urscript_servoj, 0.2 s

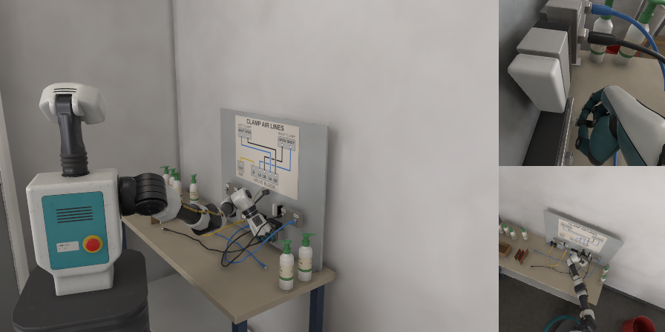R joints 43 36 36 -9 -94 157, 398 -693 61, 24 -44 -87, -97 -13 -20, 0, tips 13 36 106, 20 56 108, 7 45 62, -10 43 56, -22 42 51. Torso joints 401. Base. Camera -1102 -160 809, 93 -27 -26, -28 -96 0
servoj([0.7497, 0.6274, 0.6295, -0.1532, -1.6395, 2.7320])
rq_move(255)
set_thumb([0.013, 0.036, 0.106])
set_index([0.020, 0.056, 0.108])
set_middle([0.007, 0.045, 0.062])
set_ring([-0.010, 0.043, 0.056])
set_little([-0.022, 0.042, 0.051])
set_torso([0.401])
set_base([0.000, 0.000, 0.0000])

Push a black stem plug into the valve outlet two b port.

servoj([0.7506, 0.6283, 0.6315, -0.1528, -1.6432, 2.7302])
set_thumb([0.013, 0.038, 0.105])
set_index([0.019, 0.054, 0.107])
set_middle([0.007, 0.045, 0.063])
set_ring([-0.010, 0.044, 0.055])
set_little([-0.021, 0.042, 0.051])
